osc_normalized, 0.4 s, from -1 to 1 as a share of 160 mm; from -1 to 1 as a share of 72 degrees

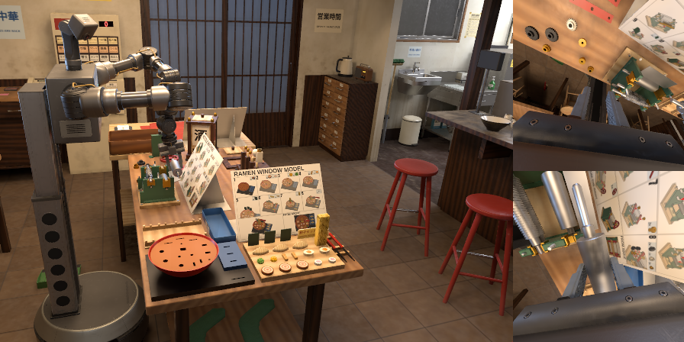R 446 -123 209, 16 0 -99, 99 0 16, 43. L 425 219 283, -32 -10 -94, 28 -96 0, 30. Base. Camera 216 -1938 941, 30 87 -38, 95 -31 4

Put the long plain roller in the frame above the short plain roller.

[-0.191, 0.566, -0.116, -0.001, 0.100, -0.004, 0.39, 0.000, 0.000, 0.000, 0.000, 0.000, 0.000, 0.45, 0.000, 0.000, 0.000]
